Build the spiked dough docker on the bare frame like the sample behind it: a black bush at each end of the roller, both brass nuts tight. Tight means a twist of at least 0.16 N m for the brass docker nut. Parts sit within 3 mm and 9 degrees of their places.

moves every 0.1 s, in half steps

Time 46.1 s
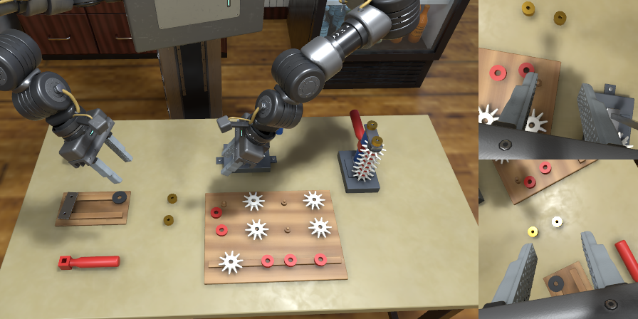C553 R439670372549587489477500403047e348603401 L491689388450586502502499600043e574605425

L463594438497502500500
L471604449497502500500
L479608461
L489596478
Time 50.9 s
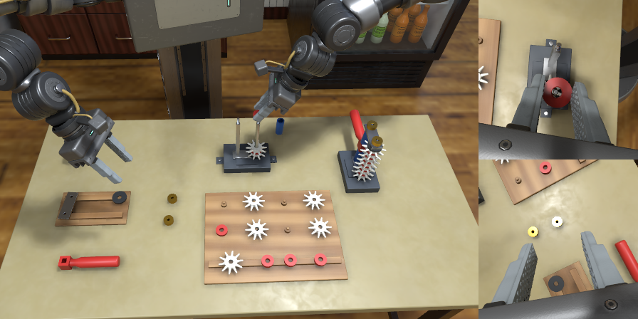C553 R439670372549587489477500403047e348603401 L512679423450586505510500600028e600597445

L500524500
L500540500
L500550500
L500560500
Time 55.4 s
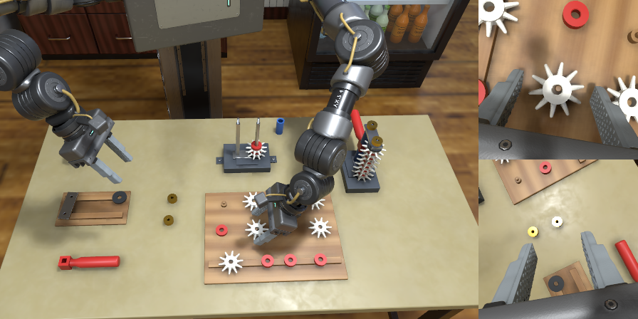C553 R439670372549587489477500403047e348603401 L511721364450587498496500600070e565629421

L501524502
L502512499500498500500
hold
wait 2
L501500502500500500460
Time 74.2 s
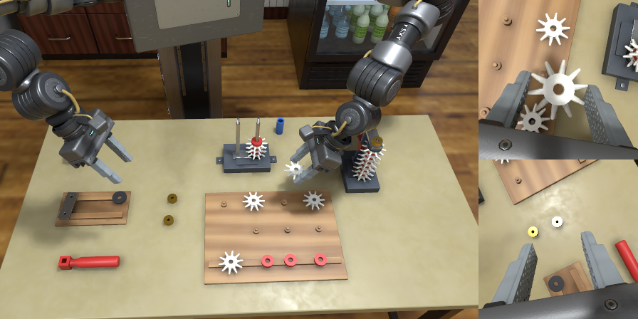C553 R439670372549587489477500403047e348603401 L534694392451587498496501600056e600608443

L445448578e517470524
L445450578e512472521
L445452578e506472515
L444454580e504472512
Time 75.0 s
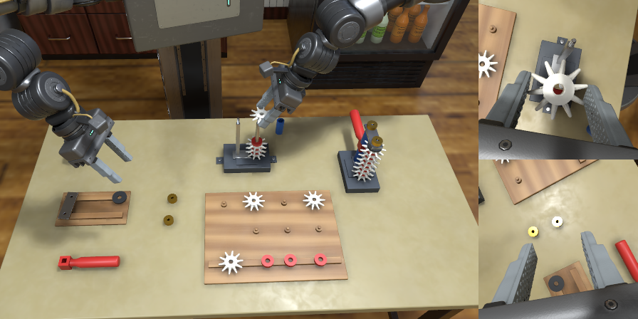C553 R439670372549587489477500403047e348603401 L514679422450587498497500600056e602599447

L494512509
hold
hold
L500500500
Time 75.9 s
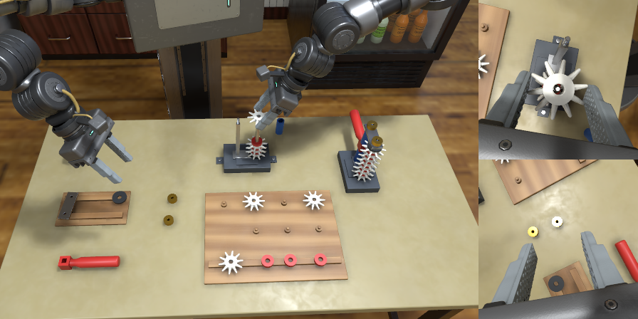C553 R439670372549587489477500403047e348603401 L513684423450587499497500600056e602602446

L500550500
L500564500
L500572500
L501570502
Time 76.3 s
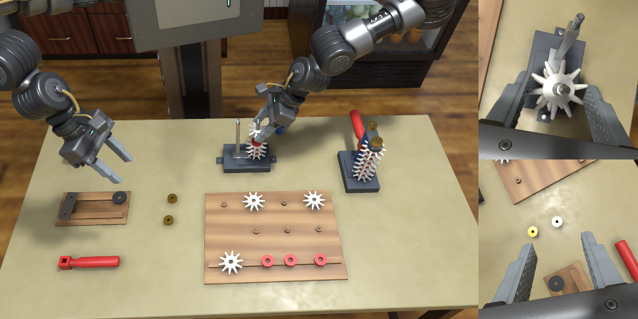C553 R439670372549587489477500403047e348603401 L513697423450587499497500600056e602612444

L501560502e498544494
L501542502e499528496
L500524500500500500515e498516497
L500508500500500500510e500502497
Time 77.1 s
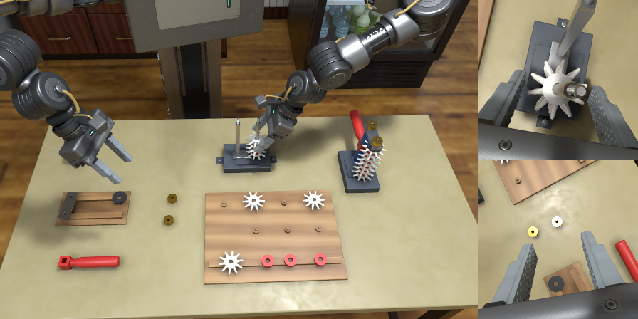C553 R439670372549587489477500403047e348604401 L513705423450587499497500600066e601618443

hold
L500476500
L500448500
L500416500
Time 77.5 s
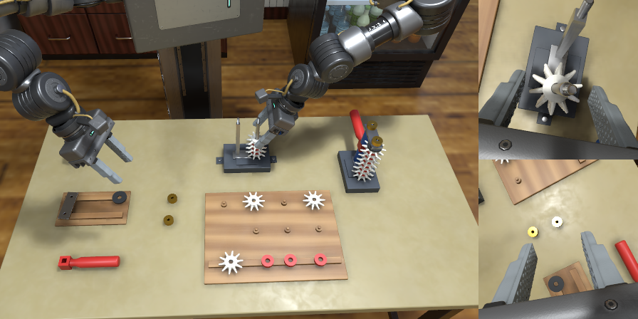C553 R440670372549587489477500403047e348604401 L513698423450587498497500600066e601615443

L499398498500500500477
L503396488500498500500
L508410470500496500500e499432516
L515452435500488500500e495462503
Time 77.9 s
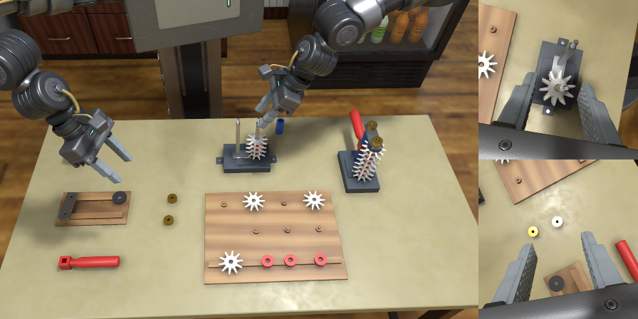C553 R439670372549587489477500403047e348603401 L514679419450587497495500600043e602601447

L520494404500482500500e485494486
L524526389503478500500e481520474
L525532387500478500500e479526471
L527538390500478500500e475528469
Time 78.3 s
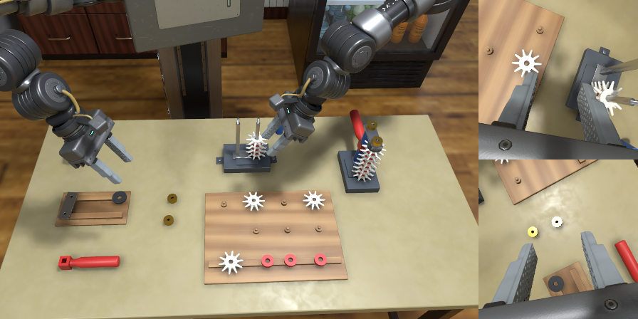C553 R440670372549587489477500403047e348603401 L518683397451586491480499598043e599602443

L526538393499478498500
L525540391499476498500
L524542389497476500500
L525548391497476500500
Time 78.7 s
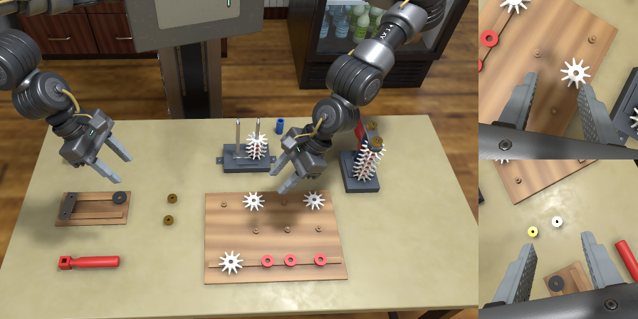C553 R439670372549587489477500403047e348603401 L523691375453587483465499594043e592608436

L525550394497476500500
L524552397499476498500
L523556398499476498500
L520564404500478500500
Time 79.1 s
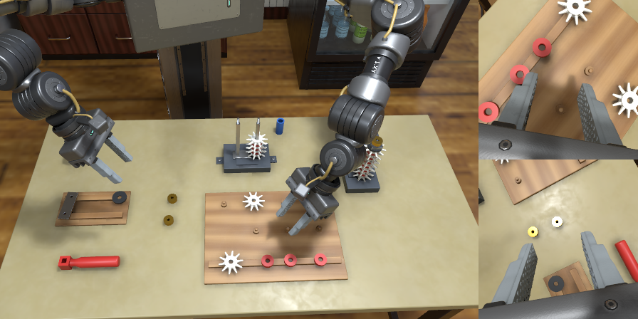C553 R439670372549587489477500403047e348603401 L528701354456587476450499587043e581617428

L518572416497478500500
L514572441497484500500
L508562467497490500500
L505538489
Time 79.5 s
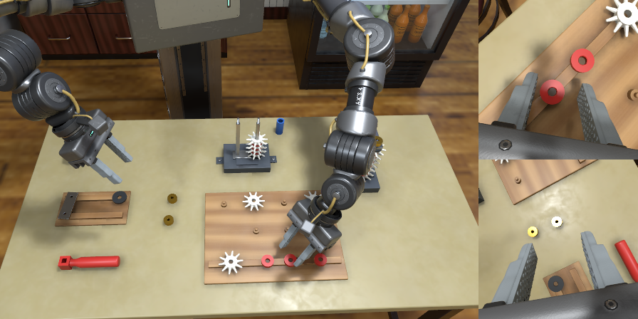C553 R439670372549587489477500403047e348603401 L530714343458586472443499582043e569629422

L502514499499498498500
hold
hold
hold
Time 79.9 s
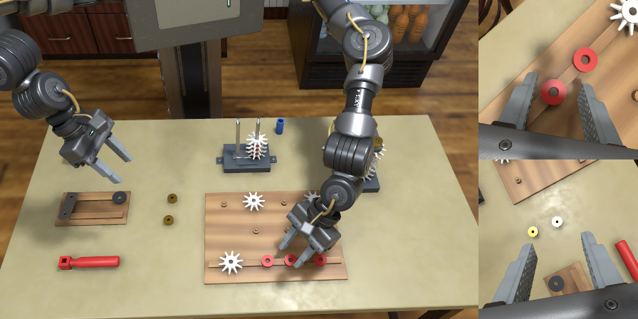C553 R439670372549587489477500403047e348603401 L530715343459587471442500582043e569630422

L502516499
L502530499
L501536502
L500526500
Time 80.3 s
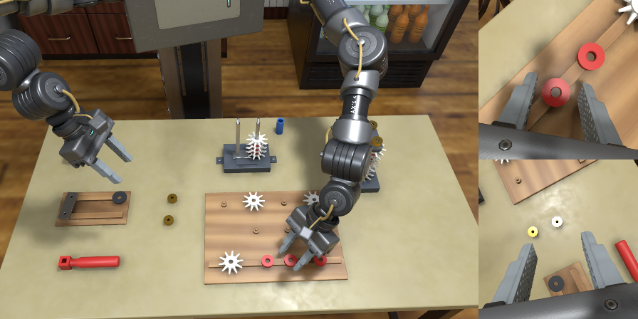C553 R439670372549587489477500403047e348603401 L530720343459587471442500582043e567633422

L500514500
L500506500
hold
hold
L500500500500500500460
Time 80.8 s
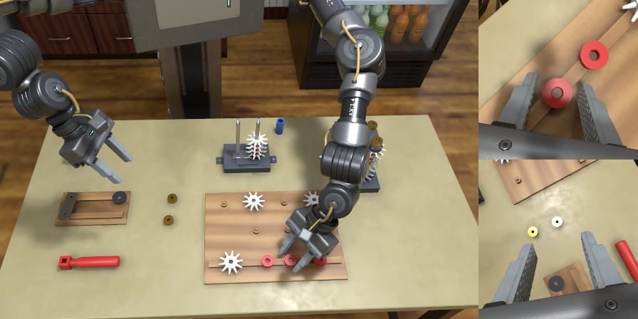C553 R439670372549587489477500403047e348603401 L530722343459587471442500582043e566635422

L500500500500500500460
L500500500500500500460
L501500502500500500472
hold
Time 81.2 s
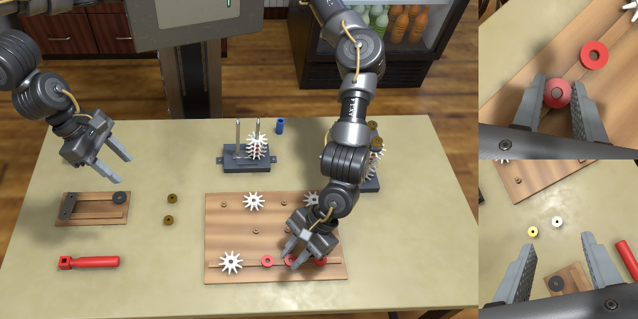C553 R439670372549587489477500403047e348603401 L530722343459587471442500582027e566635422

hold
L500500500
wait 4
L498476501
L497450507
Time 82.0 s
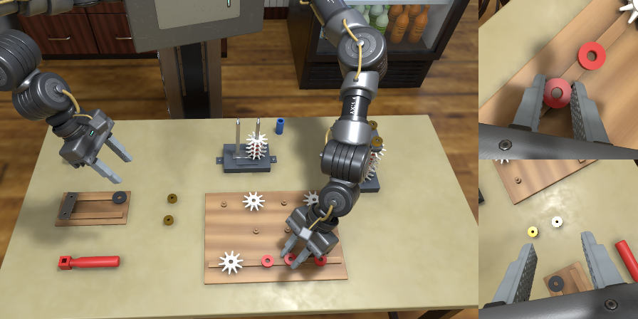C553 R439670372549587489477500403047e348603401 L530719343459587471442500582027e567634422

L493428535500510500500
L484426568500520500500
L481428590500526500500
L475434599501528502500
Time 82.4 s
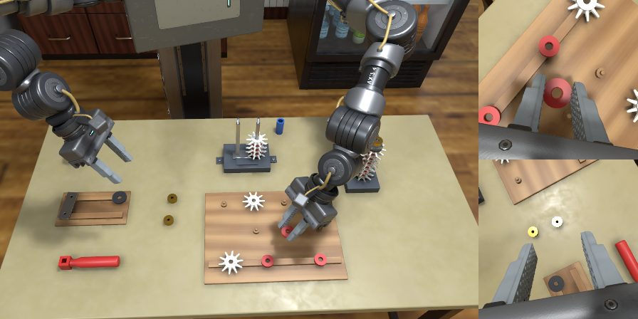C553 R440670372549587489477500403047e348603401 L527704357456587476453501588027e579622427

L474440605501528502500
L474446605503528500500
L475446606503530500500e542448534
L474448607503530500500e536448533
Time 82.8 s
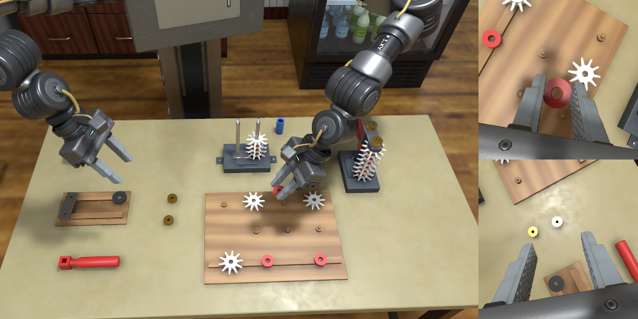C553 R439670372549587489477500403047e348603401 L522693378452587485471501596027e590611434

L474448607501530502500
L474452607501528502500
L474452607501528502500
L473454610503530500500
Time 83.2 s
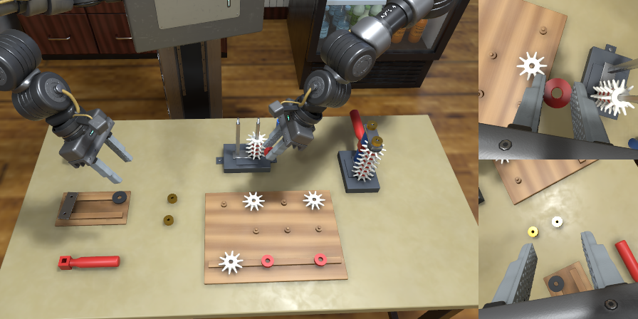C553 R440670372549587489477500403047e348603401 L517683399450586494490501599027e597603441

L473456610502530499500
L474462607502528499500e510466520
L477480595503522500500e508478514
L482498574501516502500
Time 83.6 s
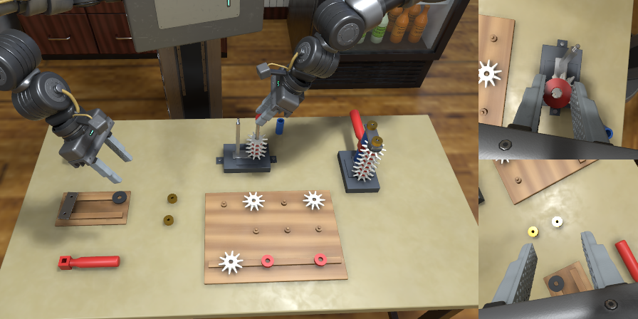C553 R439670372549587489477500403047e348603401 L513677420450587503507500600027e600597445

L490512541501510502500
L496512515
L500508500
hold
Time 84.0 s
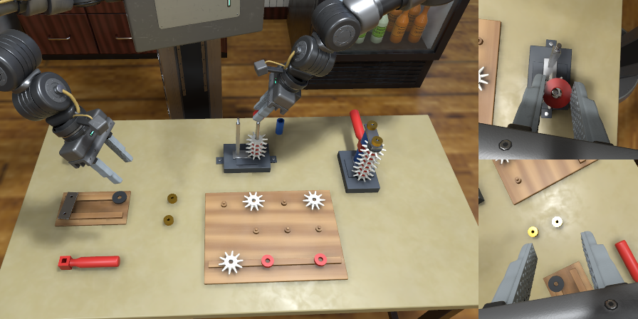C553 R440670372549587489477500403047e348603401 L512679423450586505510500599027e600599445

hold
hold
L501510502
L500524500
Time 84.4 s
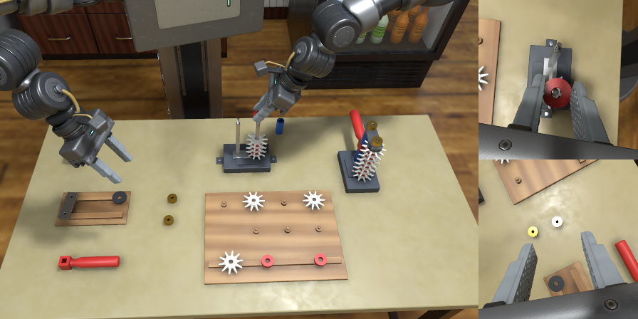C553 R439670372549587489477500403047e348603401 L512681423450586505510500599027e600599445

L500540500
L500550500
L500558500
L500562500
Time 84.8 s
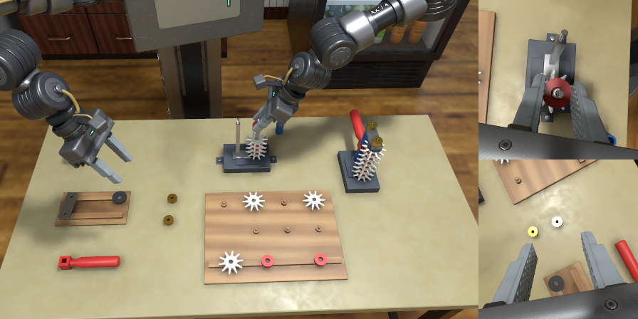C553 R439670372549587489477500403047e348603401 L512691423450586505510500599027e600606443

L500560500e497538490
L500550500
L501534502
L500520500500498500515
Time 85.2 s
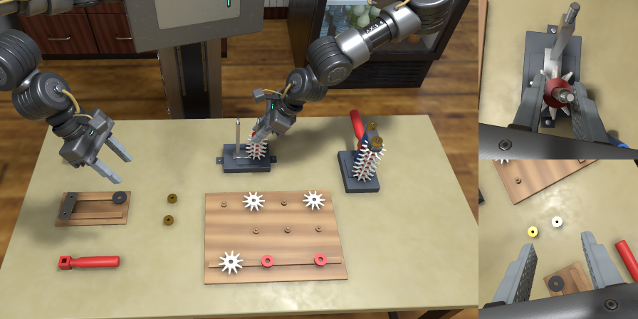C553 R439670372549587489477500403047e348603401 L512700423450586505510500599027e599613441

L500508500500498500512
hold
hold
hold
hold
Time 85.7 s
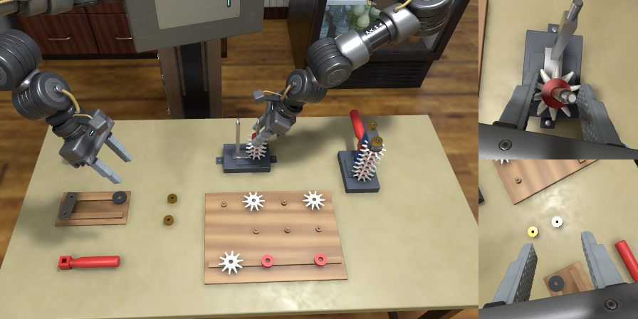C553 R439670372549587489477500403047e348603401 L512701423450586505509500600042e599614441

hold
hold
hold
hold
L500476500
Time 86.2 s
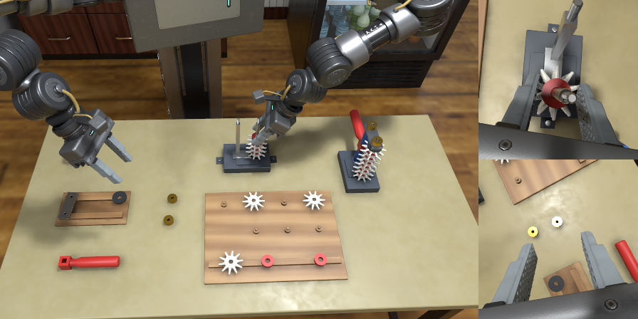C553 R439670372549587489477500403047e348603401 L512701423450586505509500600039e599614441

L502448499
L501414494500498500500
L498400487500496500531
L498402462500494500500e493424510
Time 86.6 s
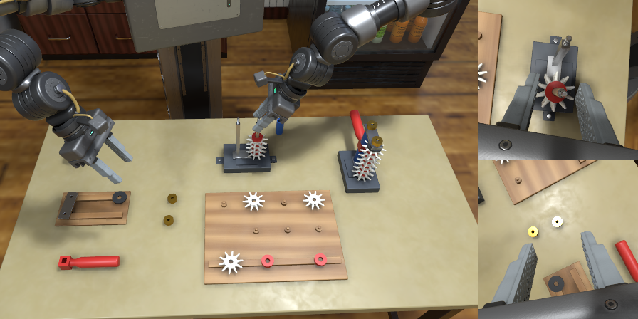C553 R440670372549587489477500403047e348603401 L512683421450586504507500600039e600604444

L496424436500494500500
L496472412500494500500
L496522402502494499500
L499560402502494499500
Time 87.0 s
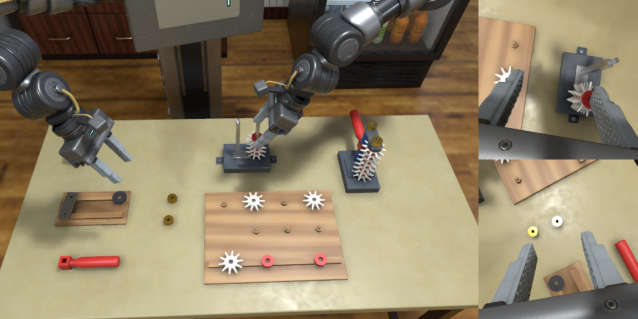C553 R439670372549587489477500403047e348603401 L511680403450587502503499600070e594598440

L498576411500494500500
L497590424498492501500
L498598435497492500500
L499606451497492500500
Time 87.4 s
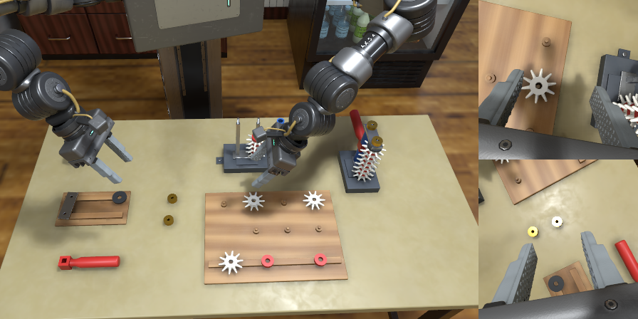C553 R439670372549587489477500403047e348603401 L510698388450586500499499600070e586611431

L500606466497494500500
L500596480500494500500
L500572493
L500540500
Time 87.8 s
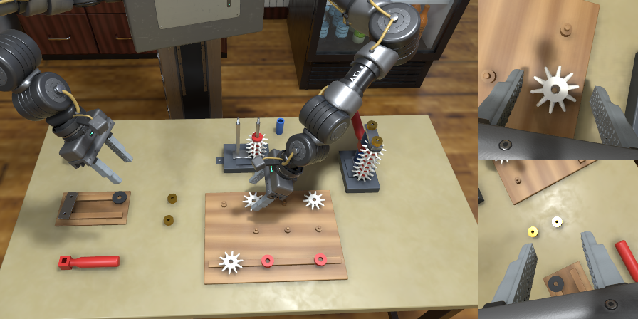C553 R440670372549587489477500403047e348603401 L510715385450586499495499600070e582623428

L500516503
L500502500497500500500
hold
hold
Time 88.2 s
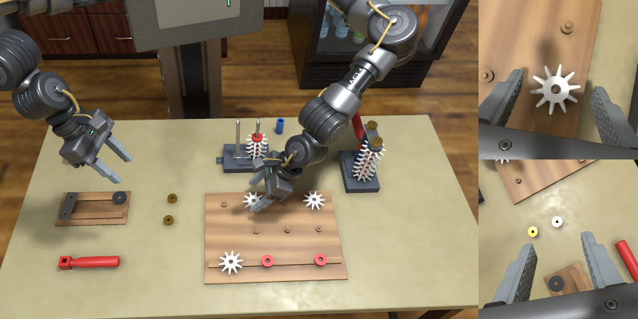C553 R439670372549587489477500403047e348603401 L510716385450586498495500600070e582625428

L500516500
L500532500e492512499
L500538500e489520495
L500528500
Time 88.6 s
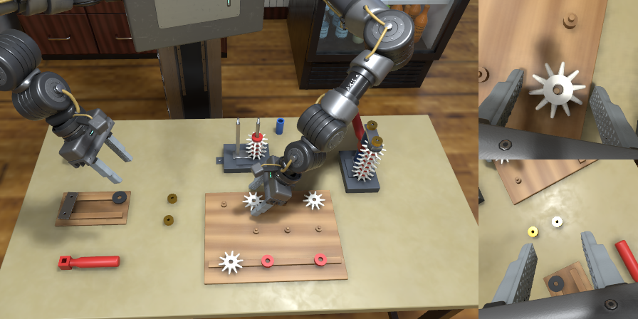C553 R439670372549587489477500403047e348603401 L510722385450586498496500600070e580627427

L501518502
hold
hold
L500500500500500500460
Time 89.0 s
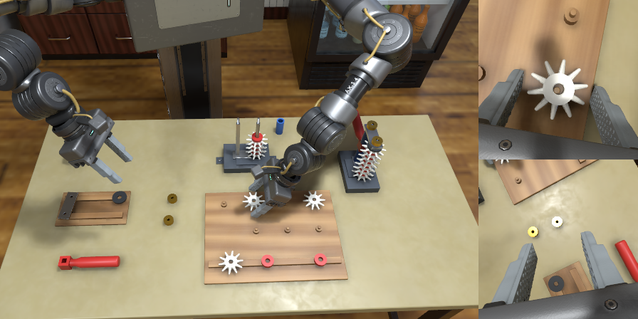C553 R439670372549587489477500403047e348603401 L510723385450586498495500600070e580629428

L500500500500500500460
L500500500500500500460
L500498500500500500460
L500498500500500500490
L500500500500500500490
L500500500500500500490
hold
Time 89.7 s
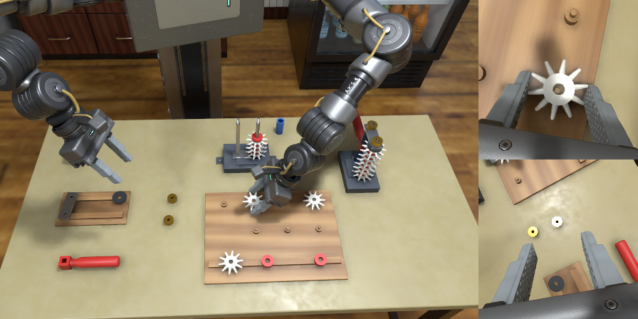C553 R439670372549587489477500403047e348603401 L510723385450586498495500600056e580629427

hold
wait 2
L500476500
L500450500
L500416503
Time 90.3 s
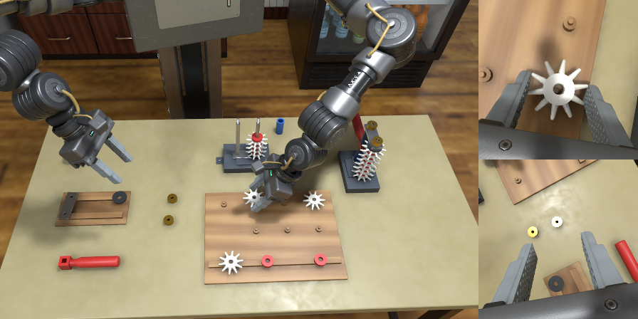C553 R440670372549587489477500403047e348603401 L510717385450586497495500600056e581626428

L500400510
L501388519
L502390530
L504396546
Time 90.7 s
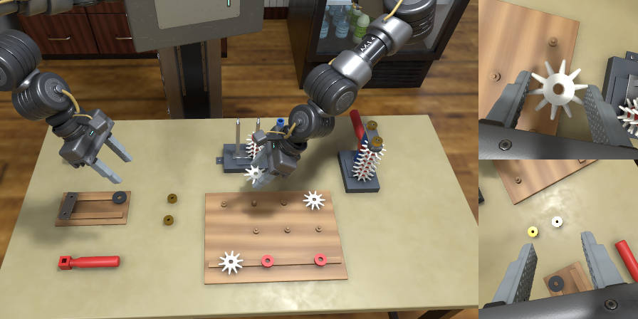C553 R439670372549587489477500403047e348603401 L511695389450587497495500600056e586612431

L505408563
L505422580502502499500e540442543
L504440595e543452546
L506456604e544468547
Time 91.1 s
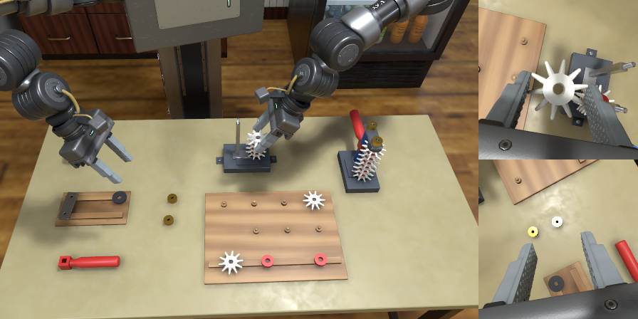C553 R439670372549587489477500403047e348603401 L512680406450587497496501600056e595601440

L507470606501502502500e541478547
L505494590
L503514566
L502522538
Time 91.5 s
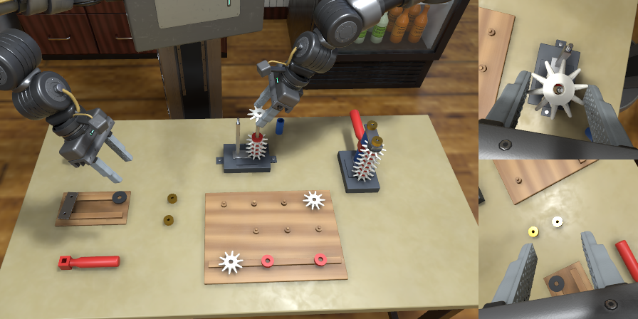C553 R440670372549587489477500403047e348603401 L513679422450586498497500600056e602599447

L499516513
L498510501
L500504500
hold
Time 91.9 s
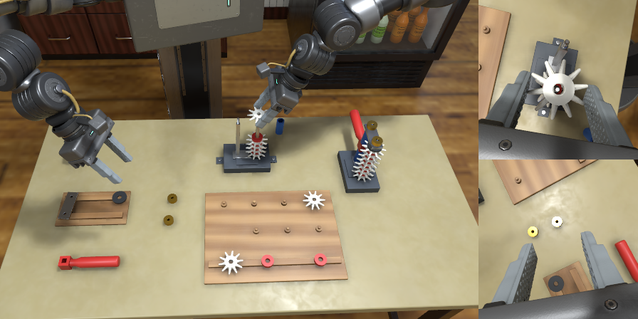C553 R439670372549587489477500403047e348603401 L513681423450586498497500600056e602601447

hold
L500510500
L500524500
L500540500
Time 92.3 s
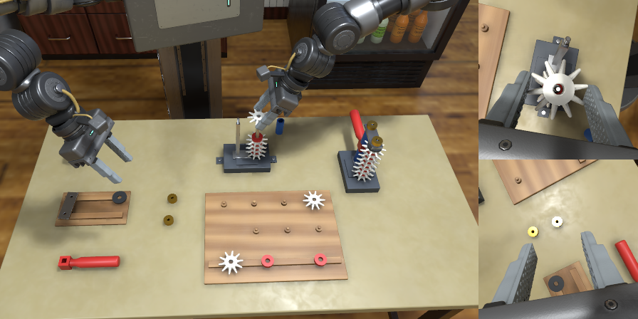C553 R439670372549587489477500403047e348603401 L513684423450586498497500600056e602602446

L500548500
L501554502
L500554500
L500550500
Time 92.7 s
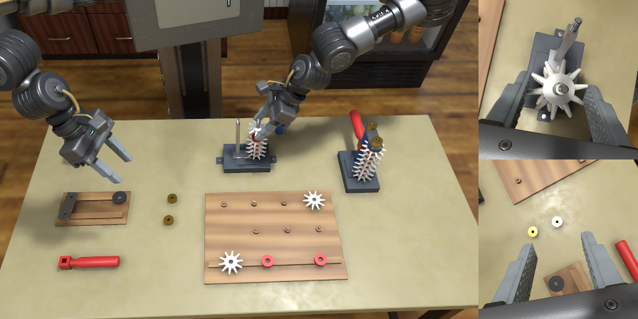C553 R440670372549587489477500403047e348603401 L513695423450586499497500600056e602611444

L500542500e491526491
L500528500
L501516502500500500514
L500508500500500500510
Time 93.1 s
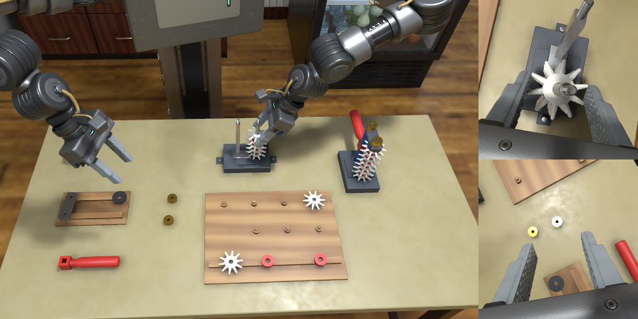C553 R439670372549587489477500403047e348603401 L513700423450586499497500600056e601615443

L500502500
hold
hold
hold
L500476500
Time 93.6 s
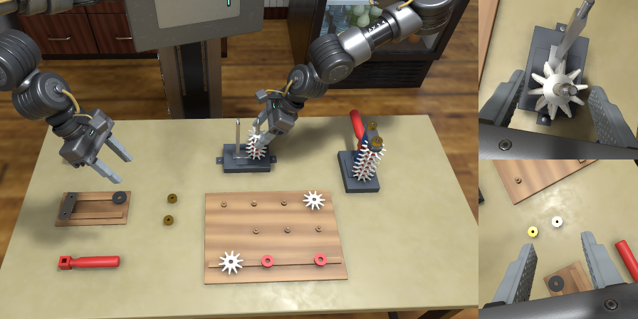C553 R439670372549587489477500403047e348603401 L513700423450586499497500600066e601615443

L500450500
L500418500
L502406496
L513418473500494500500
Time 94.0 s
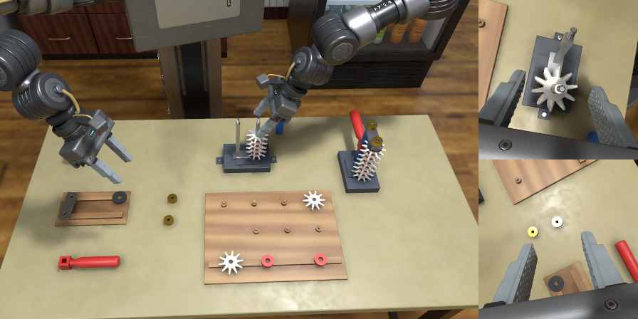C553 R439670372549587489477500403047e348603401 L513686422450586498497500600066e602605446

L526450444500488500477e503462515
L538490419500480500500e502488506
L543516403500476500500
L547534400500474500500
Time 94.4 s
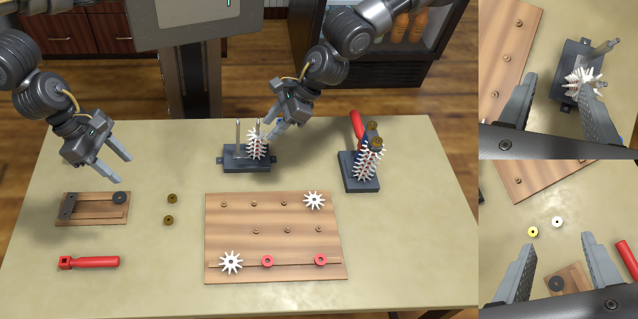C553 R440670372549587489477500403047e348603401 L519681408450586492485500599043e603601447

L547538400500474500500
L547542400500474500500
L545542401499474498500
L545544401499474498500
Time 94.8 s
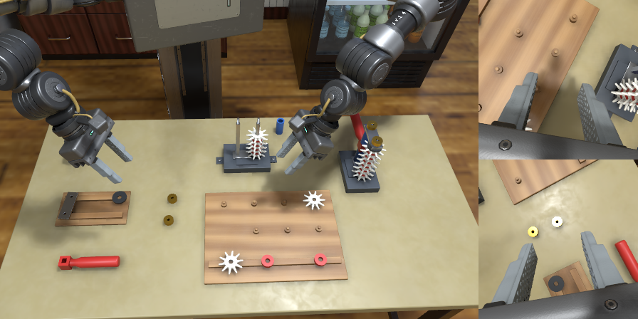C553 R439670372549587489477500403047e348603401 L529689388452587484467499595043e600608443

L545544401499472498500e475526471
L545548401499472498500
L545548401499474498500
L543550403498474501500
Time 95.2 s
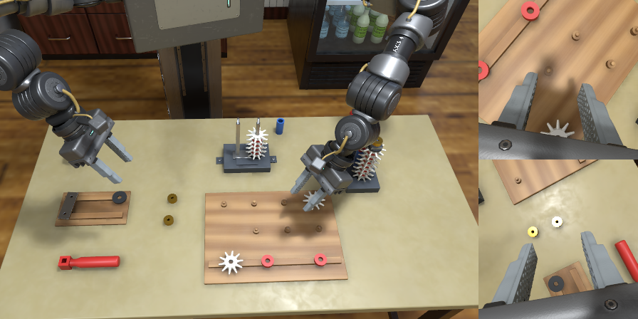C553 R439670372549587489477500403047e348603401 L538698368456587476451499587043e594614437

L543552405497472500500
L543556405499472498500
L539554413499476498500
L529554435499482498500
